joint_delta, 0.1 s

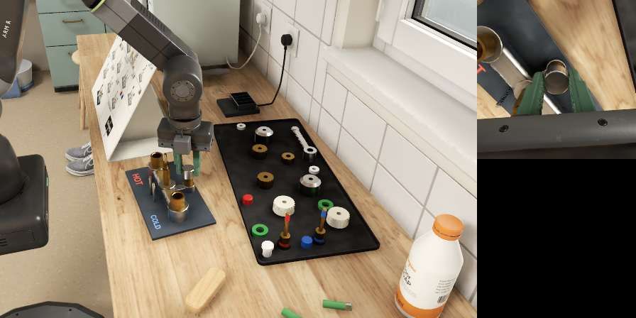R joints 7 36 99 8 43 -78, 485 -98 71, 5 9 -99, 90 -43 0, 28. Torso joints 542. Base. Camera 299 -918 670, 29 78 -56, 95 -32 4

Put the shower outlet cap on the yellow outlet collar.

R500507502501492498472 B500500500
